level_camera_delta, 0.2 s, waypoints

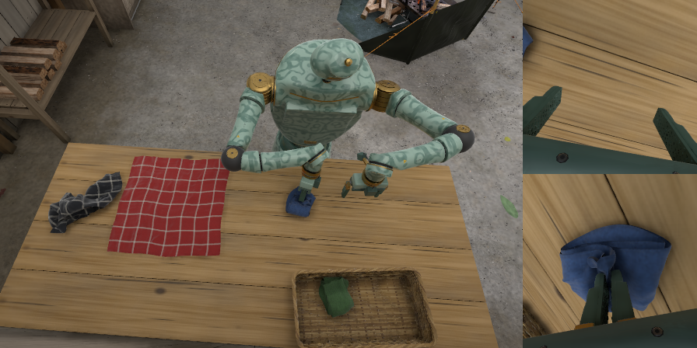R 174 1075 479, -13 92 -36, 32 38 87, 6. L 375 992 456, 0 100 -1, 100 0 2, 110. Base. Camera 1900, 1 88 48, 100 -1 0

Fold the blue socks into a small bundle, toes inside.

R502505506500500499501 L500500500500500500500 B500499500
